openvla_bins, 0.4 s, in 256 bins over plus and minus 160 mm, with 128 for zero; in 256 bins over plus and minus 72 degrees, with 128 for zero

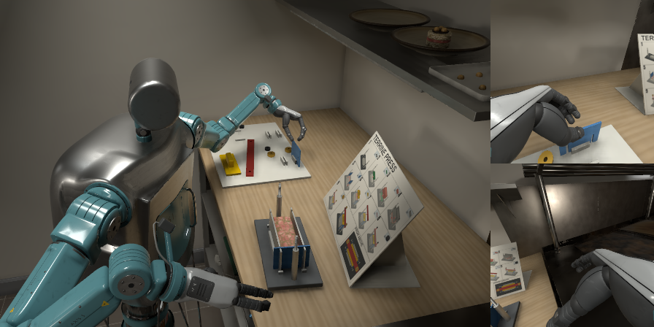R -11 232 850, 41 24 88, 85 26 -46, 96, tips 15 -12 123, 24 105 124, 6 106 125. L 196 -101 1757, 14 98 -17, -98 11 -19, 16, tips 15 -31 124, 24 -62 125, 6 -62 125. Base. Camera 893, 0 -87 -50

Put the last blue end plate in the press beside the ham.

128 128 128 128 128 128 255 128 128 128 128 128 128 128 128 128 130 148 132 128 128 128 27 128 125 128 128 131 128 128 131 128 128 128 128
